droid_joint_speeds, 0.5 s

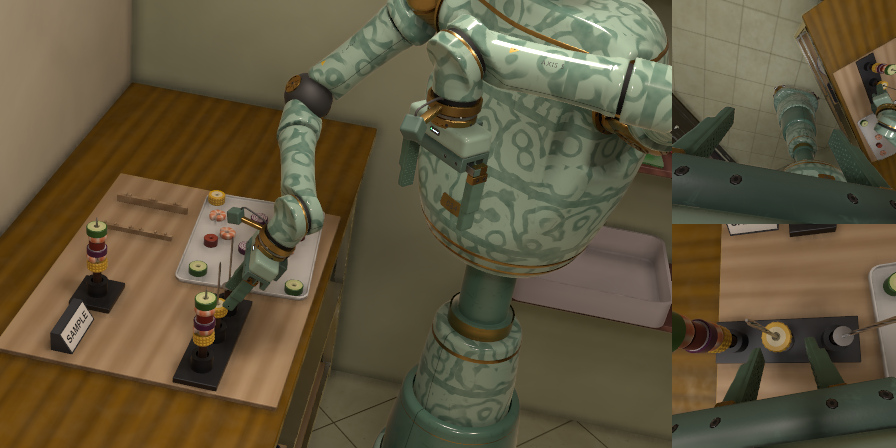R joints 34 31 -73 90 41 -95 -51, 435 -214 122, 41 -28 -87, -58 -81 -1, 48. L joints 128 43 -112 104 151 -107 90, 410 211 560, 0 0 -100, 0 -100 0, 110. Torso joints 601. Base. Camera 1271 1033 1254, -54 -64 -54, -80 58 12

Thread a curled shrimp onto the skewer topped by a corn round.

[-0.31, 0.53, -0.11, 0.60, -0.26, 0.11, 0.11, 0.56, 0.00, 0.00, 0.00, 0.00, 0.00, 0.00, 0.00, 0.00, 0.000, 0.000, 0.000, 0.000]
